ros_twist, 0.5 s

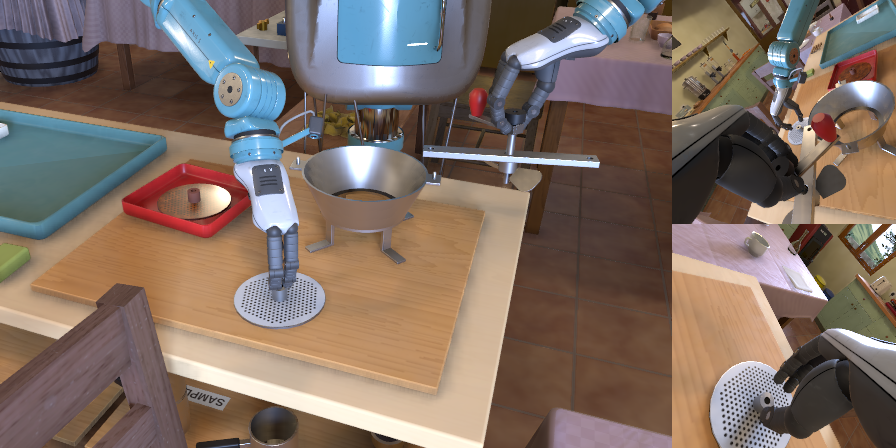R 646 -200 60, 0 0 -100, 98 18 0, 30, tips 15 25 124, 21 69 125, 4 69 126. L 566 96 228, -4 -16 -99, -28 95 -14, 12, tips 15 -32 124, 21 -58 126, 4 -60 125. Base. Camera 1299 -175 521, -85 6 -52, 6 100 2

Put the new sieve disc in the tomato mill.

right_twist: {linear: {x: 0.001, y: 0.001, z: -0.050}, angular: {x: 0.00, y: 0.00, z: 0.00}}
right_gripper: {position: 0.016}
right_thumb: {thumb_x: 0.000, thumb_y: 0.013, thumb_z: 0.000}
right_index: {index_x: 0.000, index_y: -0.013, index_z: 0.000}
right_middle: {middle_x: 0.000, middle_y: -0.018, middle_z: -0.002}
left_twist: {linear: {x: 0.000, y: 0.000, z: 0.000}, angular: {x: 0.00, y: 0.00, z: 0.00}}
left_gripper: {position: 0.000}
left_thumb: {thumb_x: 0.000, thumb_y: 0.000, thumb_z: 0.000}
left_index: {index_x: 0.000, index_y: 0.000, index_z: 0.000}
left_middle: {middle_x: 0.000, middle_y: 0.000, middle_z: 0.000}
cmd_vel: {linear: {x: 0.000, y: 0.000}, angular: {z: 0.000}}
